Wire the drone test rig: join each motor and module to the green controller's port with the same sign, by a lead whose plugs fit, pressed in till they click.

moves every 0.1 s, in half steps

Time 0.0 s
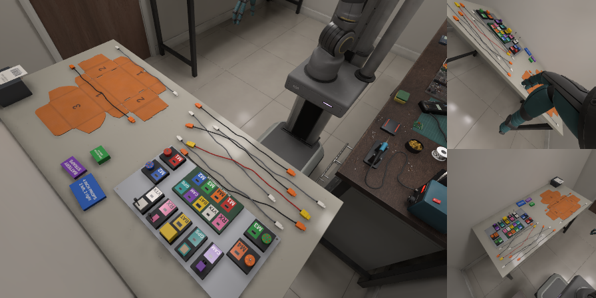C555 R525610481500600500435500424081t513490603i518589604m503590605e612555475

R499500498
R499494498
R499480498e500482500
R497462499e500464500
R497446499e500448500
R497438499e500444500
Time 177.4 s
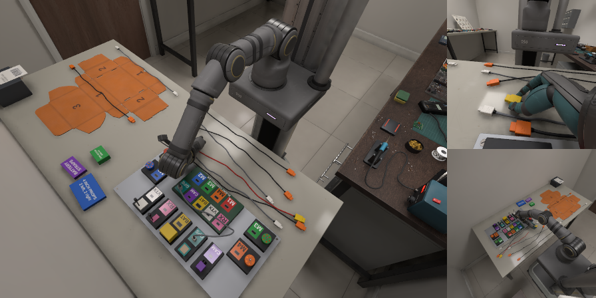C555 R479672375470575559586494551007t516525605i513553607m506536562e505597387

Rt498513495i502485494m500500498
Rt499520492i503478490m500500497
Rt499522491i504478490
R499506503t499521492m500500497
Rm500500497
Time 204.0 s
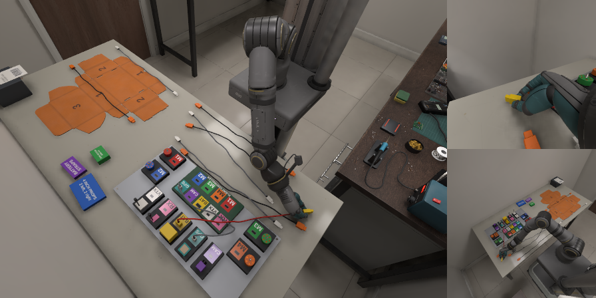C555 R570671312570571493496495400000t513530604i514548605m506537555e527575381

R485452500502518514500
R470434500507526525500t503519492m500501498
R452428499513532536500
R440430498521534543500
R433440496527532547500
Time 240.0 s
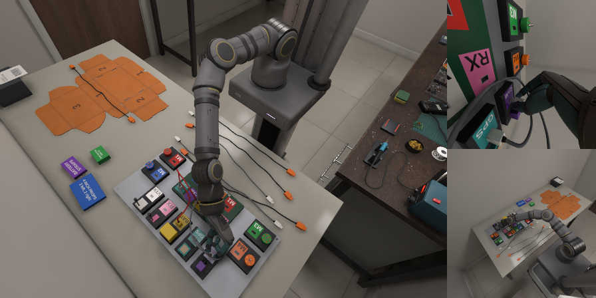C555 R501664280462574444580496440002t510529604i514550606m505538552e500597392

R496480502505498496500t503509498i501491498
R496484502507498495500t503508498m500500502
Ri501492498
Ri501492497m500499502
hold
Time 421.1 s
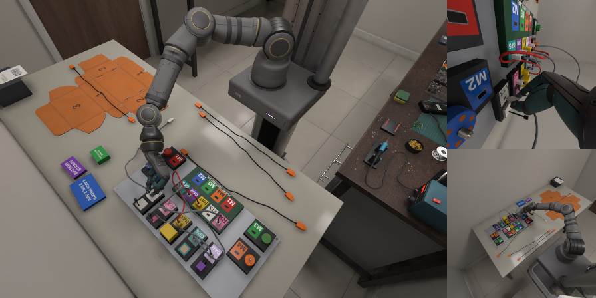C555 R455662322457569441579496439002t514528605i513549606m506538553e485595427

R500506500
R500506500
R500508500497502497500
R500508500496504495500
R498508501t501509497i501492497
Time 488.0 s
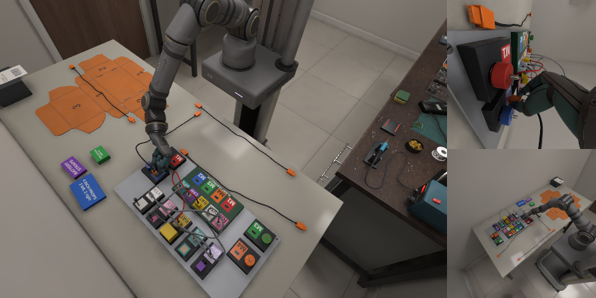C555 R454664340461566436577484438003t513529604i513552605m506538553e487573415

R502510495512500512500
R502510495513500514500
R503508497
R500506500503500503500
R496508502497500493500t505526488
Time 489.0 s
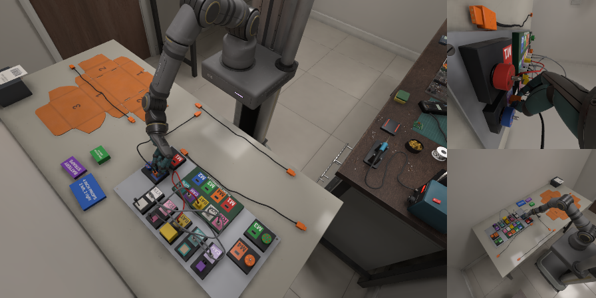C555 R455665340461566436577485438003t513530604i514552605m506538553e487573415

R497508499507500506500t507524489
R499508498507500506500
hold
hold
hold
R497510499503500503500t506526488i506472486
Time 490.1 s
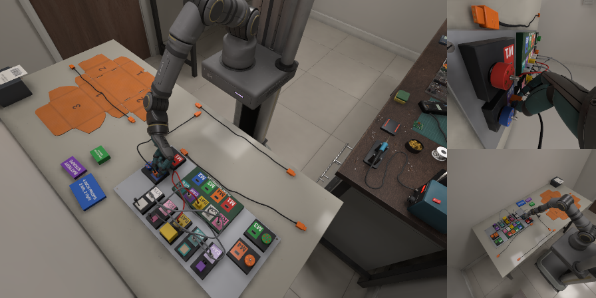C555 R455665340456567440578495437003t514529604i513552605m506538553e490571414

hold
hold
R497514499
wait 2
R497508499t508527487
R500502500t506521491i504477490
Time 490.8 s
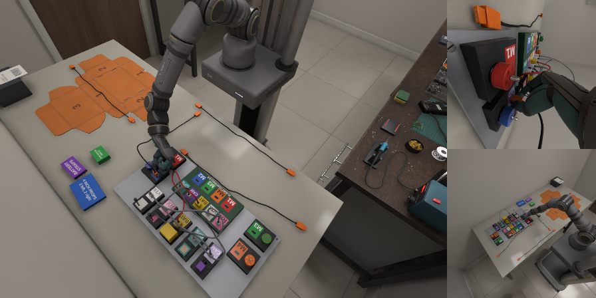C555 R455665340455567441578497437003t514529604i513552605m506538553e490571414

R500502500t502507498i501492498
Rt499500500i500501500
R500504500t499499500i499501500
Rt500498500i500502500
Ri500502500
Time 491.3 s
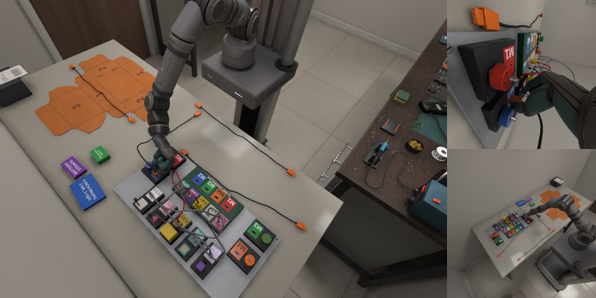C555 R455665340455567441578497437006t513527604i513554606m506538553e491571414

Rt501496500i500503500
Ri500501500
Rt501496500
hold
Rt501496500
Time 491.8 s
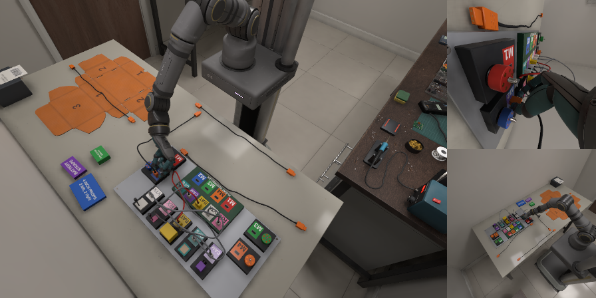C555 R455665339455567441578497437008t513526604i513556606m506538553e491571414

R498498505
R500492509t502496500
R505484517t502496500
R515474529501500497500
R531456547t501496501
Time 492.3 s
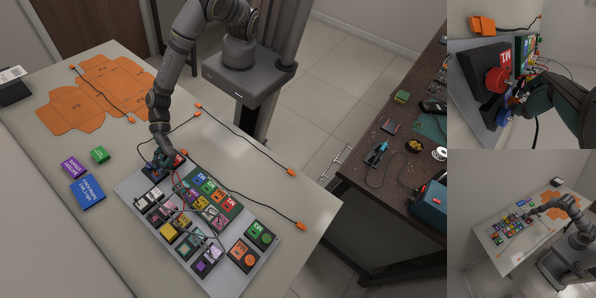C555 R456663342455567442578497437011t514523603i513556606m506538553e492568415

R546438567502500495500m500500501
R556426585507502486500t499500501m500499505
R557426595512504477500m500500505
R548438590518506466500t499501500
R536452583523508457500i500501500m500501503
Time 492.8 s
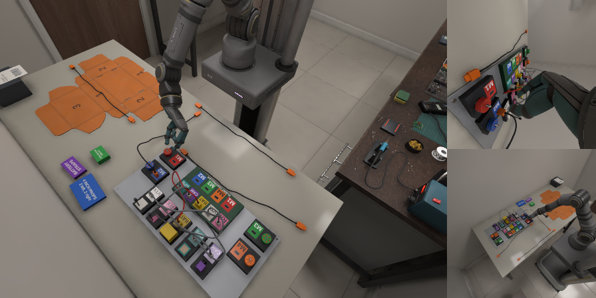C555 R467650358462575446576492435012t514522604i513556606m506537558e499552429

R525464572528508453500t499500500m500500502
R517474569530508452500
R512482567533506451500m500500502
R509488566537506449500
R506492565541506449500
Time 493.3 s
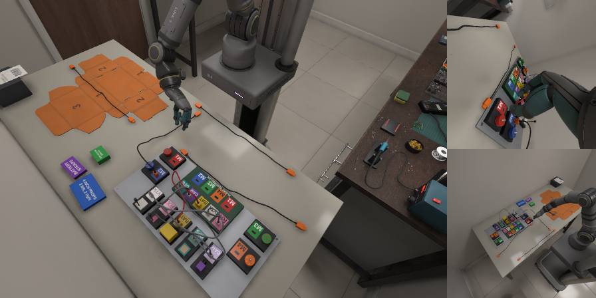C555 R472644373489593466567482428013t513522604i513557606m506537561e501547436

R503498566546504450500m500500501e488514481
R501506567549502448500
R498514566553500446500
R496524565554500448500m500499501
R493532564554498448500
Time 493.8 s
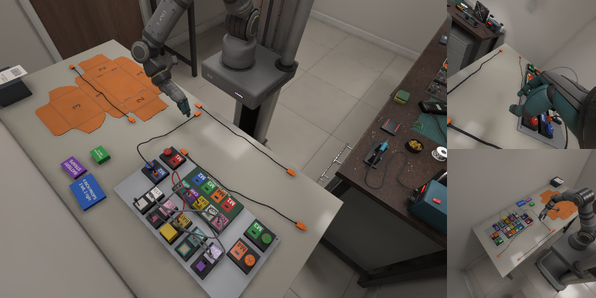C555 R474646388525597500560485421013t513522604i513557606m506537562e496552431

R493542564554498448500
R492554562552496449500
R492568556548494455500
R492578547540494461500
R495572533526496474500
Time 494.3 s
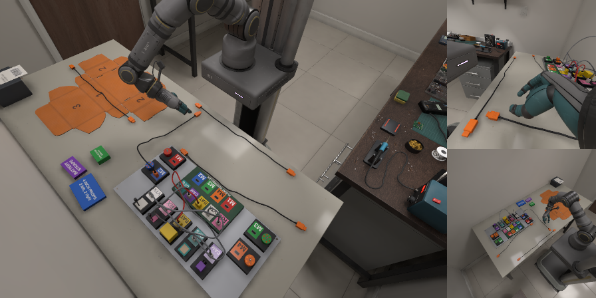C555 R473657402555577533558493419012t513522604i513557606m506537562e483570420

R497560519515498485500
R500538509
R499522503
hold
hold
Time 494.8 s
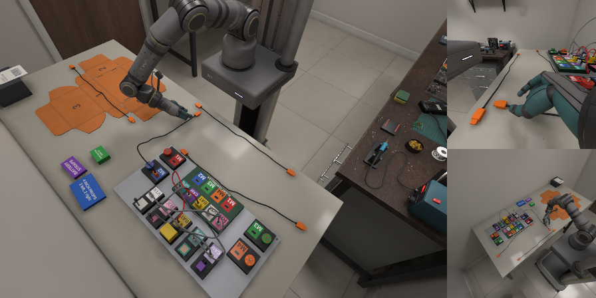C555 R473666404560570539559495419012t513522604i513557606m506537562e479578418

R500500500
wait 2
R506502504
R513506510
R523514518499498498500
R529520522
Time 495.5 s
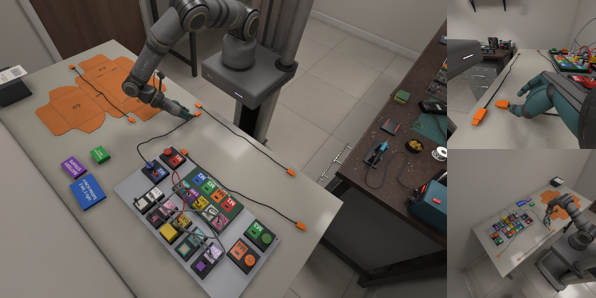C555 R475667406560570539559495419012t513522604i513557606m506537562e479578418

R529528522500496500500
R526530519500496500500
R516526513
R509520507
hold
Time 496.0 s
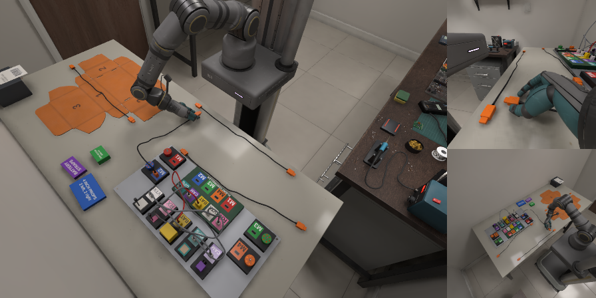C555 R480672409559570540561494421012t514522604i513557606m506537562e480579417

R501508502
hold
Rt497503500i500495500
hold
Rt497503500i500494499
Rt497504500i500492499
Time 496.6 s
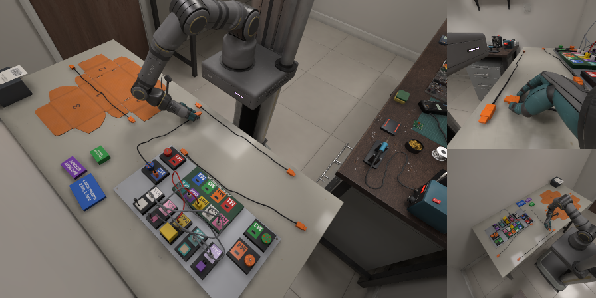C555 R480672409559570540561494421008t516525604i513554606m506537562e479580417

hold
Rt497501500i500496500
Rt498506498i501492497m500500499
Rt498514495i502485494m500500497
Rt499520492i503480491
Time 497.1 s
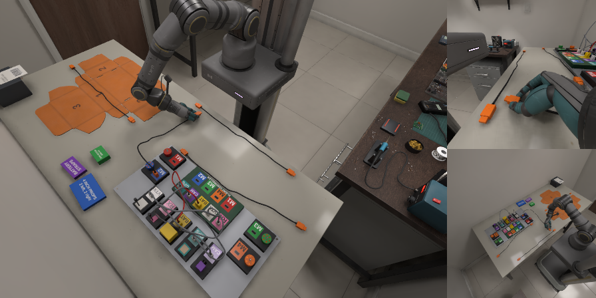C555 R480672409559570540561494421005t516526604i513550605m506537560e479580417

Ri503482493m500500497
Rt499519493m500500497
Ri503482492
hold
Rt498517494i499480491m500500497
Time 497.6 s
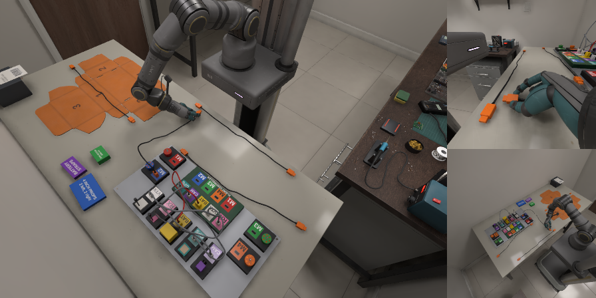C555 R480672409559570540561494421003t516528604i522551605m506537557e479580417

hold
Rt500517494
Ri502481492m500501498
hold
hold
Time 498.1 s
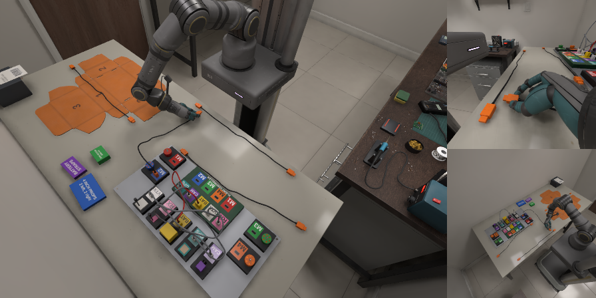C555 R480673409559570540561494421004t517527604i521551605m506538553e479580417

Ri497480491
hold
hold
Rt501518493m500500499
hold
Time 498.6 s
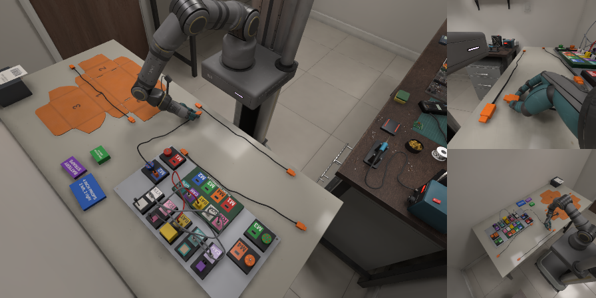C555 R480673409559570540561495421004t517527604i517551605m506538553e479580417

R500500500
R499488498498500501500
R497472497
R493438490494500502500t500513496i499485494
R489404481491500504500t500507498i498491497
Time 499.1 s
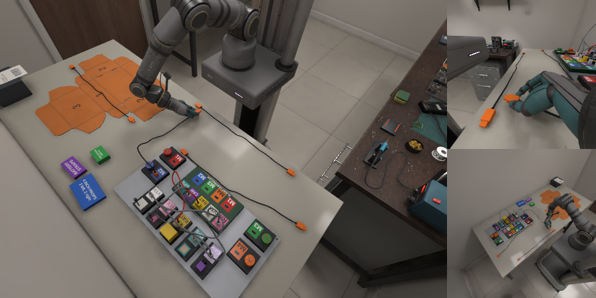C555 R479667408558572539561494421005t517527604i515551605m506538552e481577417

R488378466485502506500i498491497
R485364454482502510500t500509497
R484360442479502511500t500511497i502489497
R484362433476502515500t500513496i502487496
R484368424472502516500t500514495i503485494
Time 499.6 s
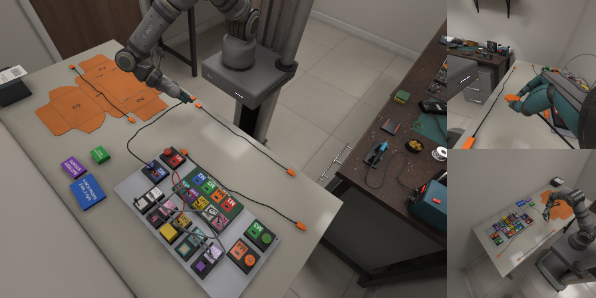C555 R476639397552581527560488421004t518527604i513551605m506538552e490559425

R486372417469504520500t500516494i503483493
R486378408468504521500t499518493i503481492
R488384403466506523500
R491394395463506525500
R492400390460506528500
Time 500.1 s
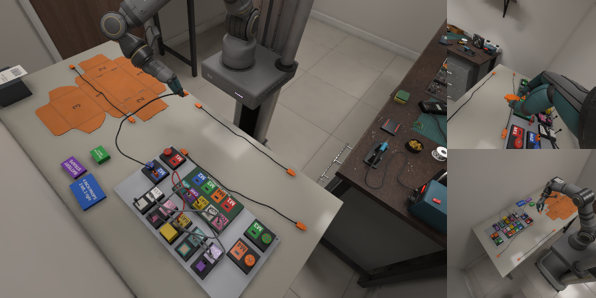C555 R473615376537593504561479424004t518527604i513551605m506538552e498551431

R493410383457506532500
R494418376455506532500
R500434369452508536500
R503448366449508539500
R509472370448506542500
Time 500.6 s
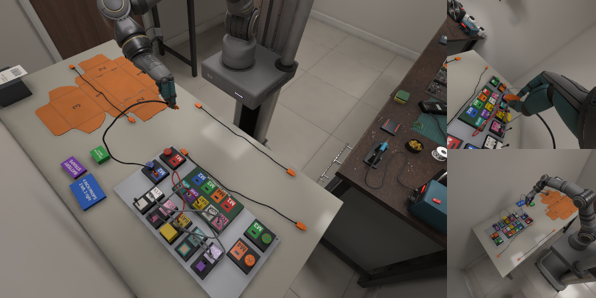C555 R472600348512595472564471429004t518527604i513551605m506538552e502549431

R514494376447506545500
R519522394452504545500
R526546415458504544500t497518493
R530564443468502542500
R531576467475502539500
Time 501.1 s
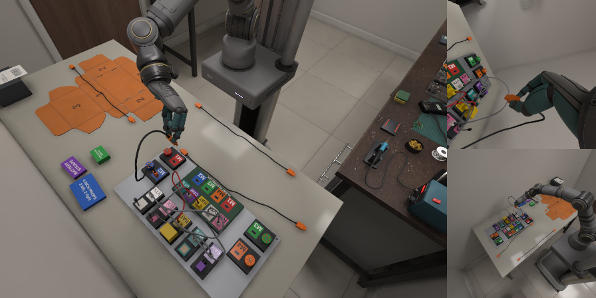C555 R476605328484581444572471437004t517527604i513551605m506538552e506550429

R532584488484502533500
R534588503489502531500t498515494i503483493
R536590517495500528500t498509497i502489496
R537592525499500527500t497507498i501492497
R536596532501500523500t498508498
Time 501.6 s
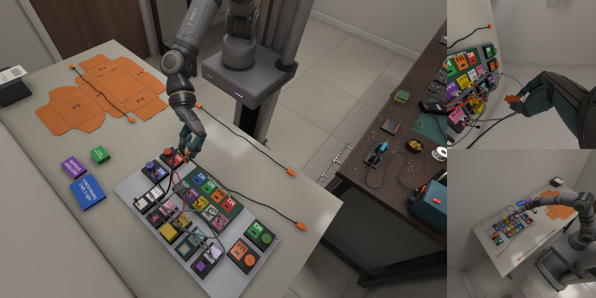C555 R483624329467572439577483438006t515526604i513551605m506538552e509549429

R534602538502500521500t499508498
R530612539505500517500i501492498
R526620539506500515500t501509498
R517620530
R507614517
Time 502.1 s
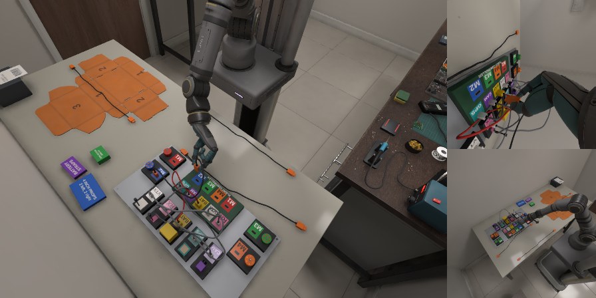C555 R489648336459570442578493437005t515526604i513551605m506538552e509553423

R498592505
R493570499
R495542498500502500500
R495522498
hold
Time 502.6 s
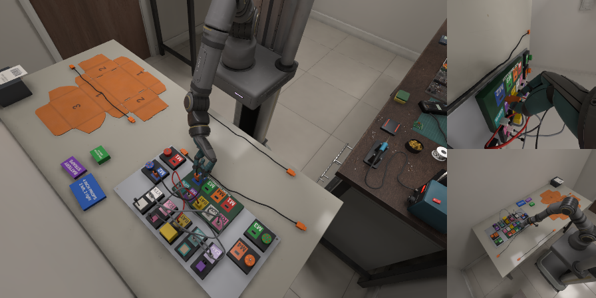C555 R488660336458570442577494437005t515526604i513551605m506538552e507560415

hold
R498500501
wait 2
R498502501504494498500
R499506503510488498500
R497508503510488498500
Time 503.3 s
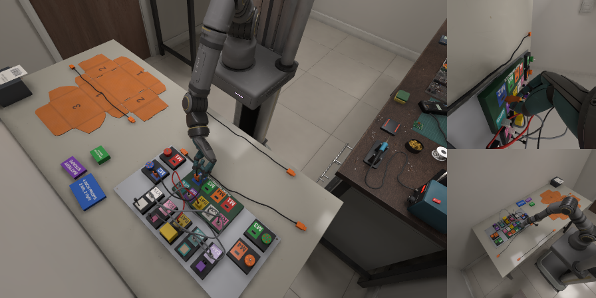C555 R488661336461572443580495440005t515526604i513551605m506538552e506561415

R496508502
R498506501
R498506501499500498500
R498506501497502497500
R498508501496504495500
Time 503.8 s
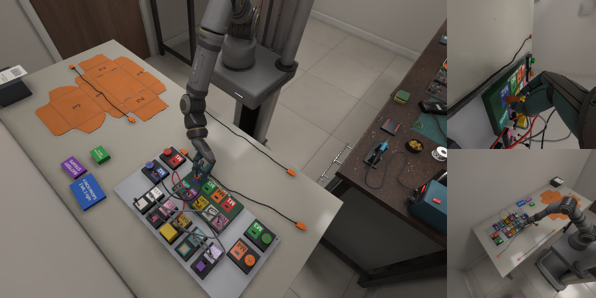C555 R488662336463573443580495441005t515526604i513551605m506538552e505562414

hold
Rt502509497i501490497
Rt503511496i502488496
Rt503513496i502486495
Rt503515495i503485494
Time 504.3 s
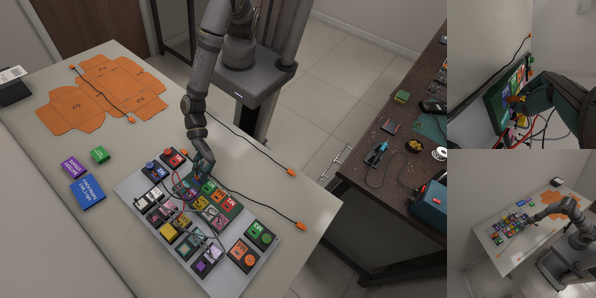C555 R488663336463573443580493440005t515527604i513551605m506538552e505563414

Rt502517494i503483493
Rt502519493i503481492
hold
R497504499499500498500t503524489i505477489
R496508500500500496500t503526488i505476488
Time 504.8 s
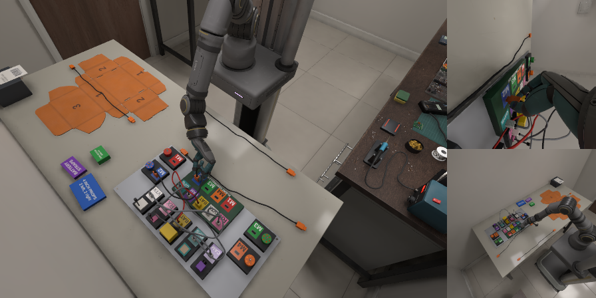C555 R488663336463573442580493440004t515528604i513551605m506538552e505563413

R494512501499500492500i505475488
R492512501495502489500t503525489
R493512503493502488500
R493512503493502490500e492516491
R494512502498500494500
